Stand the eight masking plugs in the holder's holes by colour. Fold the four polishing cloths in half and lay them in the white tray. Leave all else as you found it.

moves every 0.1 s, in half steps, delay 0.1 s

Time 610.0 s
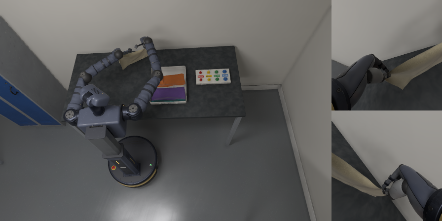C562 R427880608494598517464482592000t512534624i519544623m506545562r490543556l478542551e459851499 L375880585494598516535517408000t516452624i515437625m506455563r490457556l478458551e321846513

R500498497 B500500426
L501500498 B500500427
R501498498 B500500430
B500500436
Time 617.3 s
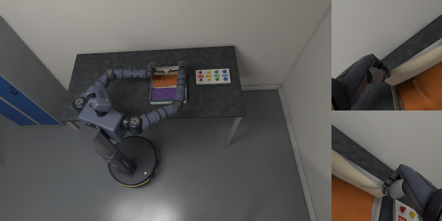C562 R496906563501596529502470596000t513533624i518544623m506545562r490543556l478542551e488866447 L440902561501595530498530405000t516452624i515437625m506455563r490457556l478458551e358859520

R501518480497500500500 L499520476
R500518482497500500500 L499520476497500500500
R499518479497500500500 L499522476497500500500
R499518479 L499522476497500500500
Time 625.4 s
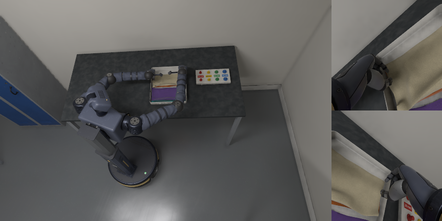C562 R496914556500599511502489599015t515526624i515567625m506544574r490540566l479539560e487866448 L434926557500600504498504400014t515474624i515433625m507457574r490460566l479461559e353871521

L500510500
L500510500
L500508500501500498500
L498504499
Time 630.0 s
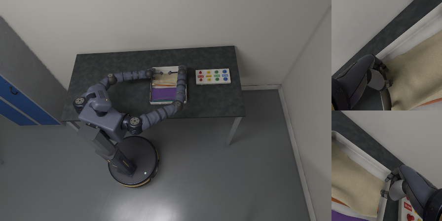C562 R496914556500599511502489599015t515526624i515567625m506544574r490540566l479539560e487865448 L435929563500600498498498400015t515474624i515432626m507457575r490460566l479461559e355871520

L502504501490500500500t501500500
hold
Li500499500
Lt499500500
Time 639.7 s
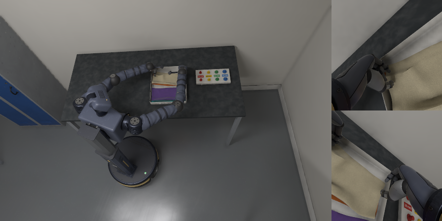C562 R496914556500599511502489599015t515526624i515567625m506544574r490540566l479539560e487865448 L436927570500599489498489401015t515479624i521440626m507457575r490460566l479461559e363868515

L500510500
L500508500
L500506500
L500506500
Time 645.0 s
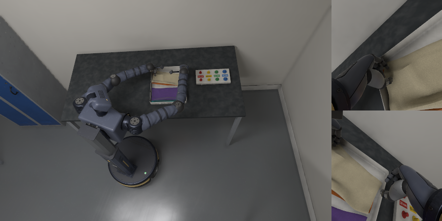C562 R500908553500599511502489599015t515526624i515567625m506544574r490540566l479539560e489863445 L436928570500599489498489401011t516468624i521427625m507457575r490460566l479461559e363869515

R521478484500504500500 L504492501500512500500
R521478484500504500500 L507494501500516500500
R522476479500504500500 L510494500500518500500
R523476478500506500500e511482480 L513494500500518500500
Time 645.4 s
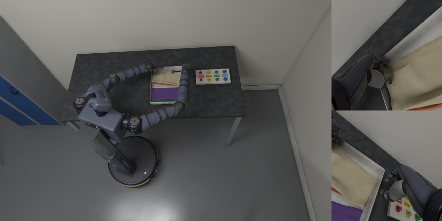C562 R505903549501599511505489599015t515526624i515567625m506544574r490540566l479539560e491861442 L438926570498599489486489402011t516468624i521426625m507457575r490460566l479461559e362868516

R523478478500506500500 L517496501500518500500
R523478475500506500500 L520496501500518500500
R524480474499506502500 L519496502500516500500
R521484478 L517498501501514498500
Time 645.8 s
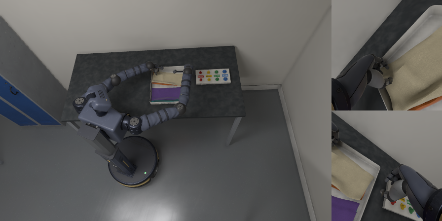C562 R510898544501599511509489599015t515526624i515567625m506544574r490540566l479539560e493858437 L441925571497599489475488404011t516468624i521426625m507457575r490460566l479461559e366867513

R514488486500502500500 L513500500501510498500
hold
hold
L499498502500500500500
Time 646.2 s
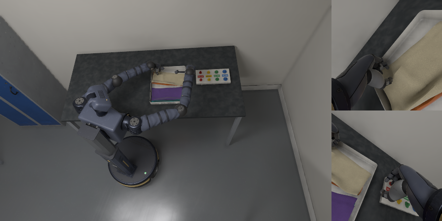C562 R513896542501599511511489599015t515526624i515567625m506544574r490540566l479539560e494858435 L443925571496599490469489406011t516468624i521426625m507457575r490460566l479461559e367867512

R500500500
hold
Lt499508500i500506500
Li501504501
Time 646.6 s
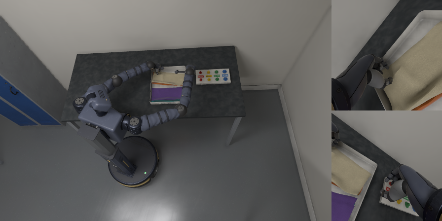C562 R513896542501599511511489599015t515526624i515567625m506544574r490540566l479539560e494858435 L443925571496599490469489406012t516469624i521427625m507457575r490460566l479461559e368866512

Lt499507500i501504501
Li501504501
Li500504500
Li499505500
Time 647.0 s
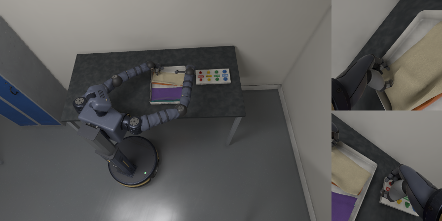C562 R513896542501599511511489599015t515526624i515567625m506544574r490540566l479539560e494858435 L443925571496599490469489406016t515476624i522434626m507457575r490460566l479461559e368866512

Li499506499
Li499506499
Li500506499
hold
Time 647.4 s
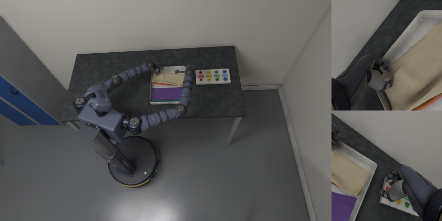C562 R513896542501599511511489599015t515526624i515567625m506544574r490540566l479539560e494858435 L443925571496599490469489406012t515476624i521441625m507457575r490460566l479461559e368866512

hold
hold
L501506506494500492500
L501512511488500483500
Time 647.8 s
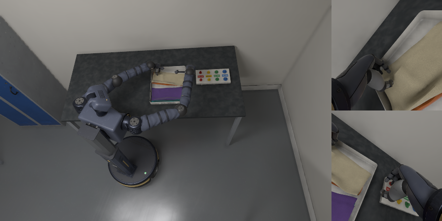C562 R513896542501599511511489599015t515526624i515567625m506544574r490540566l479539560e494858435 L443926571499599488469488406012t515476624i521442625m507457575r490460566l479461559e368867512

L498514512487500481500
L498512509490500484500
L500510503495500491500
L500508500
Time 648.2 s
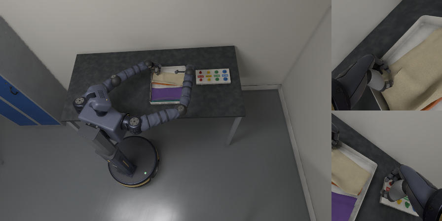C562 R513896542501599511511489599015t515526624i515567625m506544574r490540566l479539560e494858435 L444929573510598481467485407012t515476624i521442625m507457575r490460566l479461559e364869514

L500506500
L500506500
hold
hold
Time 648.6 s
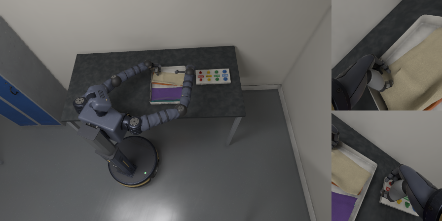C562 R513896542501599511511489599015t515526624i515567625m506544574r490540566l479539560e494858435 L444929573510598481467485407011t515476624i521443625m507457575r490460566l479461559e365869513

Lt501491500
Lt500492501
Lt501492500
Lt501490499
hold
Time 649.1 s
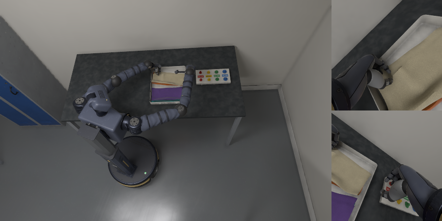C562 R513896542501599511511489599015t515526624i515567625m506544574r490540566l479539560e494858435 L444929573510598481467485407003t516467625i521443625m507457575r490460566l479461559e365869513

hold
Lt500497500
hold
hold
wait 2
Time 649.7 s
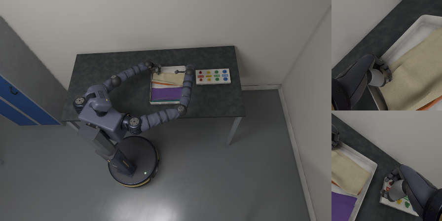C562 R513896542501599511511489599015t515526624i515567625m506544574r490540566l479539560e494858435 L444929573510598481467485407000t517463625i521442625m507457575r490460566l479461559e365869513

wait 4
L499500502
L497498500
L498494499
L500492500
R498498499 L500488500
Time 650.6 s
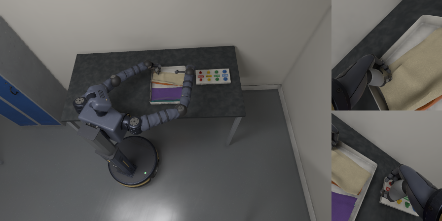C562 R513896542501599511511489599015t515526624i515567625m506544574r490540566l479539560e494858435 L444928573510598481467485407000t517462625i521442625m507457575r490460566l479461559e364869514

L500484497
L498482496502498501500e487488513
L495484496505494504500e483484514
L491484492507492504500
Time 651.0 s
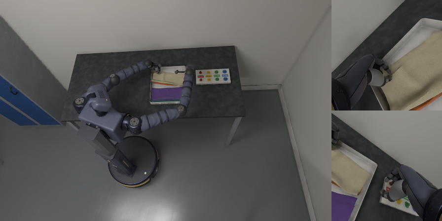C562 R513896542501599511511489599015t515526624i515567625m506544574r490540566l479539560e494858435 L443925572509598483469486406000t517462625i521442625m507457575r490460566l479461559e361867517

L489482485509492505500
L484480482511492506500
L484478482511492506500
L487478484508492506500
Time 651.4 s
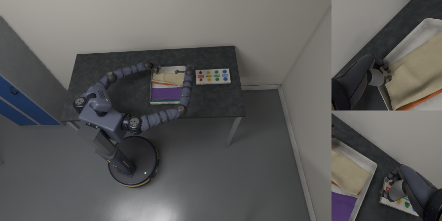C562 R513896542501599511511489599015t515526624i515567625m506544574r490540566l479539560e494858435 L440921569506599491476493403000t517462625i521442625m507457575r490460566l479461559e355866521

L487480484506492505500
L488480483506492505500
L488478483506492505500
L487478481506492505500
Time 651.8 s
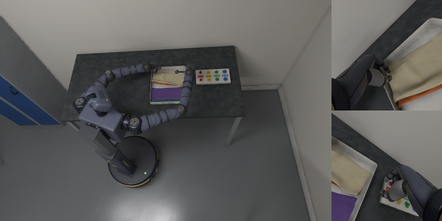C562 R513896542501599511511489599015t515526624i515567625m506544574r490540566l479539560e494858435 L438916565503600496482497402000t517462625i521442625m507457575r490460566l479461559e353863523

L487480481506492505500
L491484485505494504500
L495488491503496503500
L497494495
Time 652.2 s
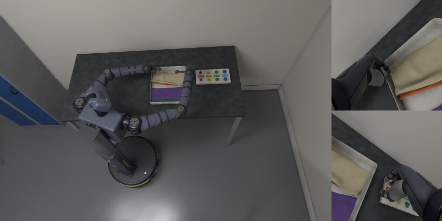C562 R513896542501599511511489599015t515526624i515567625m506544574r490540566l479539560e494858435 L435913562500600500487500401000t517462625i521442625m507457575r490460566l479461559e352861524

hold
hold
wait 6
Lt500508499
Lt500508500
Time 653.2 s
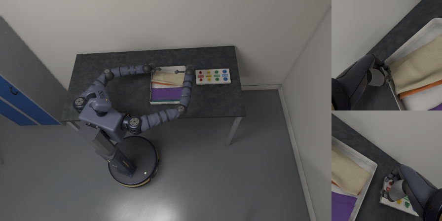C562 R513896542501599511511489599015t515526624i515567625m506544574r490540566l479539560e494858435 L435913562500600500487500401000t517465624i521442625m507457575r490460566l479461559e352861524

Lt500509500
Lt499511500
hold
Lt499506500
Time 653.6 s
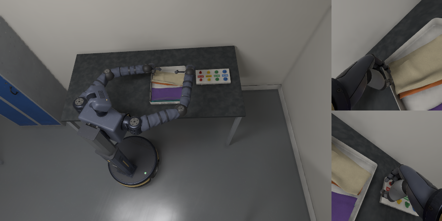C562 R513896542501599511511489599015t515526624i515567625m506544574r490540566l479539560e494858435 L435913562500600500487500401011t516475624i521442625m507457575r490460566l479461559e352861524

hold
hold
hold
L505506507500502497500
L510512516500504497500
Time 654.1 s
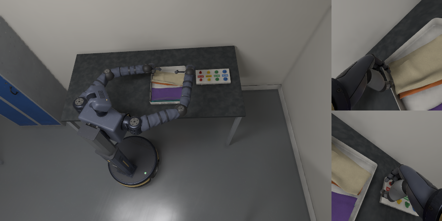C562 R513896542501599511511489599015t515526624i515567625m506544574r490540566l479539560e494858435 L436913563501600500487500401013t515478624i521442625m507457575r490460566l479461559e352862524

L515518526499508494500
L519520531501510493500
L517522532502510491500
L517520530502510491500
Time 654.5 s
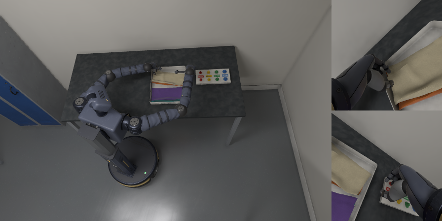C562 R513896542501599511511489599015t515526624i515567625m506544574r490540566l479539560e494858435 L440917569505600500480501402013t515478625i521442625m507457575r490460566l479461559e354864522

L515520526502510491500
L513520521500510490500
R500500500 L510518519500510490500
L507514516502510491500
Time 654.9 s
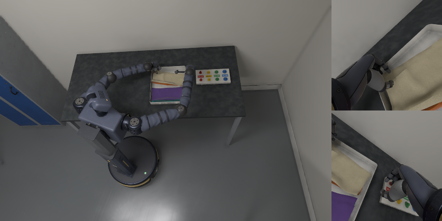C562 R513896542501599511511489599015t515526624i515567625m506544574r490540566l479539560e494858435 L443922574512599500473503404013t515478625i521442625m507457575r490460566l479461559e355868521

L504514511502510491500
L502514507501508493500e492504504
L502512504
L502512501
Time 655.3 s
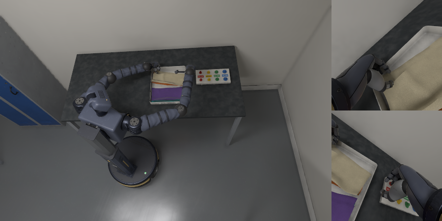C562 R513896542501599511511489599015t515526624i515567625m506544574r490540566l479539560e494858435 L444924576516599500468505406013t515478625i521442625m507457575r490460566l479461559e354869521

L500512500
L500510500
L500510500
L498510499
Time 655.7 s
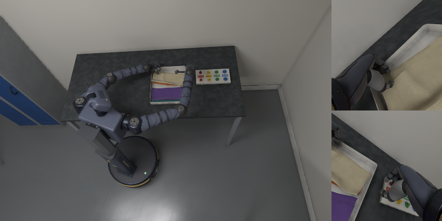C562 R513896542501599511511489599015t515526624i515567625m506544574r490540566l479539560e494858435 L444927576516599500468505406013t515478625i521442625m507457575r490460566l479461559e354870521

L497508500
L499506502
hold
L500502500
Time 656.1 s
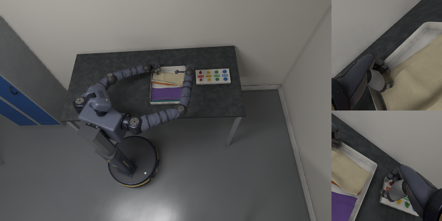C562 R513896542501599511511489599015t515526624i515567625m506544574r490540566l479539560e494858435 L444929576516599500468505406013t516478625i521442625m507457575r490460566l479461559e354871520

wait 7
L500502500
hold
L500504497
L499504494
L499502492
L499502489
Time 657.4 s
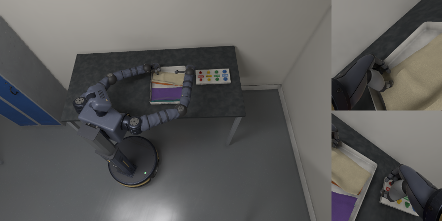C562 R513896542501599511511489599015t515526624i515567625m506544574r490540566l479539560e494858435 L444929575516599500468505406012t515476624i521442625m507457575r490460566l479461559e354871521

L499502486
L500502484
L500502482
L500502482
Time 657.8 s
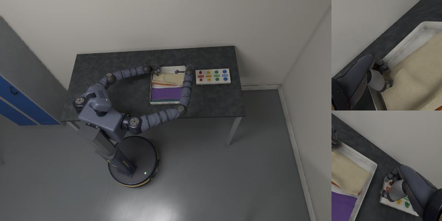C562 R513896542501599511511489599015t515526624i515567625m506544574r490540566l479539560e494858435 L444929572516599500468505406012t515476624i521442625m507457575r490460566l479461559e352872522

L500502487
L499502494
hold
hold
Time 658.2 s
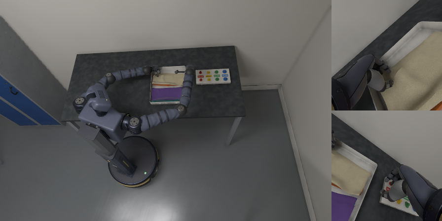C562 R513896542501599511511489599015t515526624i515567625m506544574r490540566l479539560e494858435 L444929570516599500468505406011t516476624i521442625m507457575r490460566l479461559e351872522

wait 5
L502504504489500504500
L502506507475500508500
L503506505471500510500
L503506503474502510500
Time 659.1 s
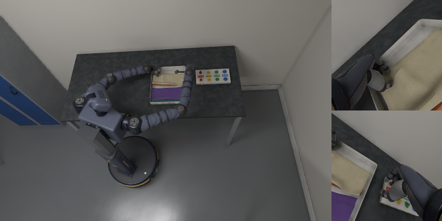C562 R512896542501599511511489599015t515526624i515567625m506544574r490540566l479539560e494858435 L444929571512598488468492406012t516476624i521442625m507457575r490460566l479461559e358870518

L502504501483502504500
L498504499
hold
hold
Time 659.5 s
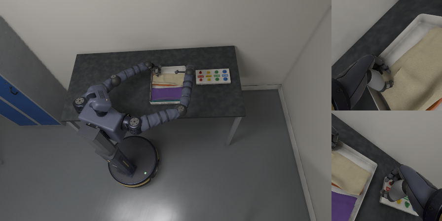C562 R513896541501599511511489599015t515526624i515567625m506544574r490540566l479539560e494858435 L444930570510597478467482407012t516477624i521444625m507457575r490460566l479461559e364869514

hold
hold
Lt501493500
Lt500492501
Lt500492501
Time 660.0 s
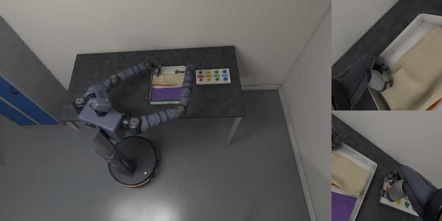C562 R513896542501599511511489599015t515526624i515567625m506544574r490540566l479539560e494858435 L444930570510597478467482407008t516473625i521444625m507457575r490460566l479461559e364869514

Lt500490500
Lt501488499
Lt501489498
hold
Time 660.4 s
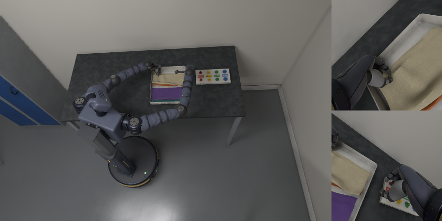C562 R512896541501599511511489599015t515526624i515567625m506544574r490540566l479539560e494858435 L444930570510597478467482407000t517464625i521443625m507457575r490460566l479461559e364869514

hold
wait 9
L500502500
L500500500
L499498502
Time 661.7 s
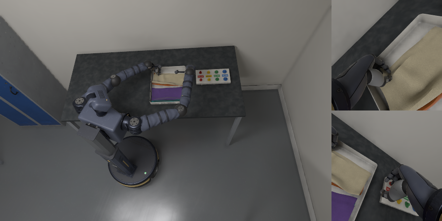C562 R513896542501599511511489599015t515526624i515567625m506544574r490540566l479539560e494858435 L444929570509597478467482407000t517461624i521442625m507457575r490460566l479461559e364869515

L499494502
L499488502
L500486500
L498486499502498501500
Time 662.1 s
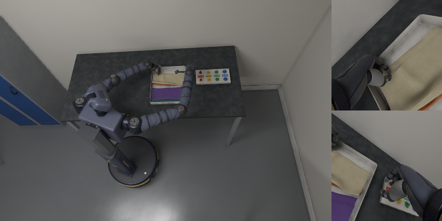C562 R513896542501599511511489599015t515526624i515567625m506544574r490540566l479539560e494858435 L444928570509597478467482407000t517459624i521442625m507457575r490460566l479461559e363868515

L497484497503498503500
L494482495506496502500
L492482491510494503500
L486482489512492505500
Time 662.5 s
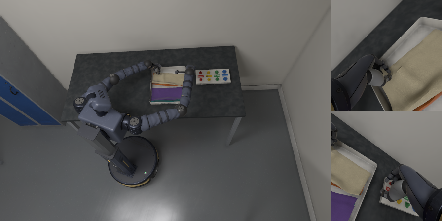C562 R513896542501599511511489599015t515526624i515567625m506544574r490540566l479539560e494858435 L443925569508598482470485406000t517459624i521442625m507457575r490460566l479461559e359867519

L485480487510492503500e474486522
L484478484509492505500
L484478484509492505500
L484478484509492505500
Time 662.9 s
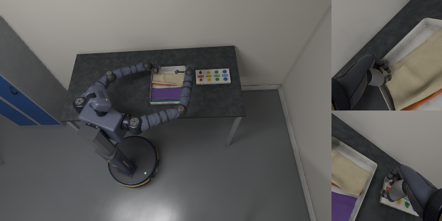C562 R513896542501599511511489599015t515526624i515567625m506544574r490540566l479539560e494858435 L440920567506599490476492403000t517459624i521442625m507457575r490460566l479461559e353864523

L484478484506492505500
L484476484506494505500
L484476482506494505500
L482476480505492504500
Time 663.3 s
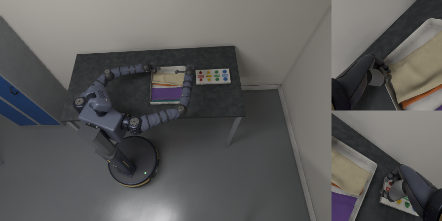C562 R513896542501599511511489599015t515526624i515567625m506544574r490540566l479539560e494858435 L436914563503600497483498402000t517459624i521442625m507457575r490460566l479461559e350862525

L484476482505492504500
L489480485503494505500
L490488490502496504500
L495494493
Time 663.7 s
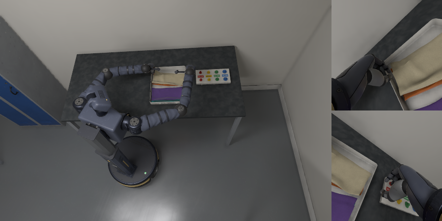C562 R513896542501599511511489599015t515526624i515567625m506544574r490540566l479539560e494858435 L433910560500600500488500401000t517459624i521442625m507457575r490460566l479461559e349859526

hold
hold
hold
hold
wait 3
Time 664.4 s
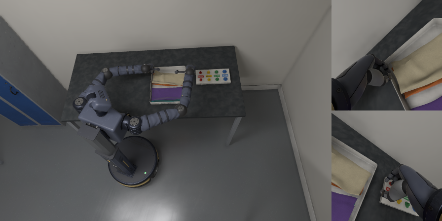C562 R513896542501599511511489599015t515526624i515567625m506544574r490540566l479539560e494858435 L433910560500600500488500401000t517459624i521442625m507457575r490460566l479461559e349859526

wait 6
Lt500509500
hold
Lt500510500
Lt499511501
hold
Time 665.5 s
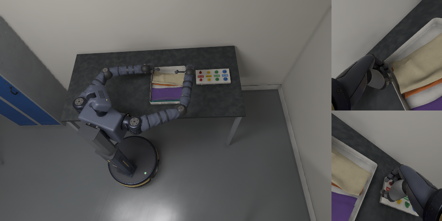C562 R513896542501599511511489599015t515526624i515567625m506544574r490540566l479539560e494858435 L433910560500600500488500401006t517470624i521442625m507457575r490460566l479461559e349859526

Lt499506500
hold
hold
hold
hold
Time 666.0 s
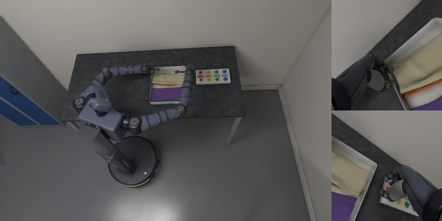C562 R513896542501599511511489599015t515526624i515567625m506544574r490540566l479539560e494858435 L433910560500600500488500401012t516476624i521442625m507457575r490460566l479461559e349859526

L502508510
L503518521497498500500
L506528531493494499500
L508532538492494501500
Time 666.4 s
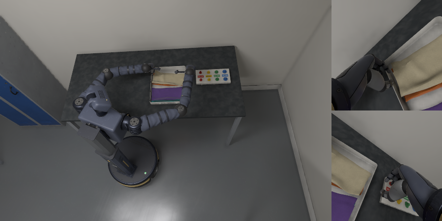C562 R513896542501599511511489599015t515526624i515567625m506544574r490540566l479539560e494858435 L434914564500600497490497401012t516476624i521442625m507457575r490460566l479461559e351861524

L508532538492494501500
L506530534492494501500
L504528527493494499500
L503524521493494499500
